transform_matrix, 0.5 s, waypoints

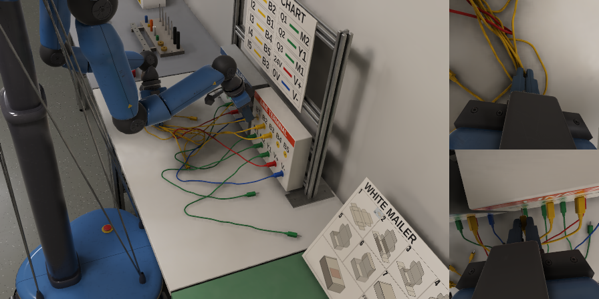R 548 -142 160, 43 0 -90, 0 -100 0, 11. L 309 86 24, -2 -59 -81, -100 3 0, 5. Base. Camera -98 -1372 1182, 32 69 -65, 92 -38 5
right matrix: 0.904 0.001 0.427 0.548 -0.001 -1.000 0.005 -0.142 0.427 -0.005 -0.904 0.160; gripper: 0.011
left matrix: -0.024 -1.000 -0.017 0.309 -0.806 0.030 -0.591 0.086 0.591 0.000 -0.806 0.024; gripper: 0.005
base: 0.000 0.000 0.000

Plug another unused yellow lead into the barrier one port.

right matrix: 0.904 0.001 0.428 0.561 -0.001 -1.000 0.004 -0.142 0.428 -0.004 -0.904 0.160; gripper: 0.000
left matrix: -0.024 -1.000 -0.019 0.308 -0.807 0.030 -0.590 0.087 0.590 0.001 -0.807 0.024; gripper: 0.000
